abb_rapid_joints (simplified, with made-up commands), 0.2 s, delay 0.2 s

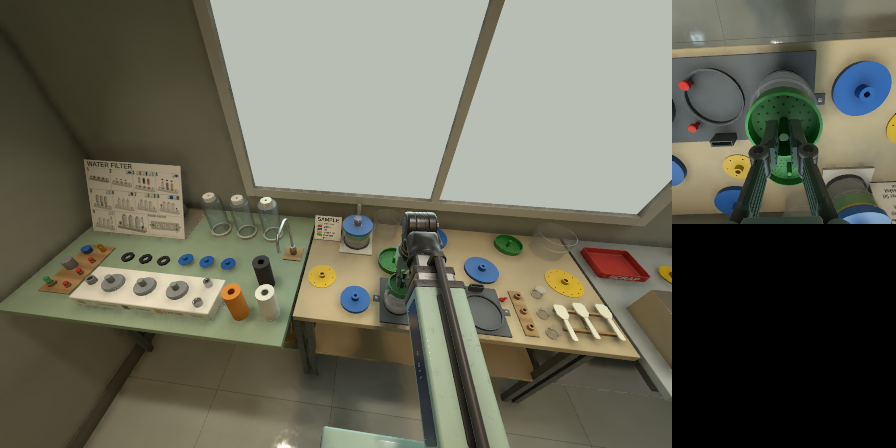R joints -5 98 15 15 0 -97 5, 536 39 132, 1 0 -100, 1 100 0, 11. Torso joints 605. Base. Camera 38 181 801, 73 9 -67, 13 -99 0
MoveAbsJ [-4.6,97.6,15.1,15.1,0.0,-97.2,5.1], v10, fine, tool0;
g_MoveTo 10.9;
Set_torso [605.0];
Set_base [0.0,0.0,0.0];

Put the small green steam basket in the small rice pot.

MoveAbsJ [-4.7,94.6,13.8,13.8,0.0,-94.2,5.2], v60, fine, tool0;
g_MoveTo 7.0;
Set_base [0.0,-0.2,0.0];
